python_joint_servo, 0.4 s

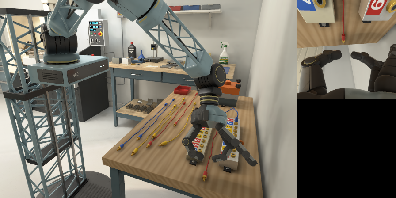R joints 37 64 47 98 87 -68 -118, 772 -202 948, 10 -52 -85, 99 -5 15, 24, tips 0 -25 158, 30 125 157, 0 22 160, -30 125 157. Torso joints 649. Base. Camera 775 -762 1350, -32 88 -35, 94 34 0
arm.servo_j([0.652, 1.123, 0.816, 1.716, 1.519, -1.179, -2.055])
arm.gripper.move(0.024)
arm.move_thumb(0.000, -0.025, 0.158)
arm.move_index(0.030, 0.125, 0.157)
arm.move_middle(0.000, 0.022, 0.160)
arm.move_ring(-0.030, 0.125, 0.157)
torso.move(0.649)
base.move(0.000, 0.000, 0.000)

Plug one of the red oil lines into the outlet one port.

arm.servo_j([0.639, 1.144, 0.803, 1.706, 1.510, -1.177, -2.040])
arm.move_thumb(0.000, -0.025, 0.159)
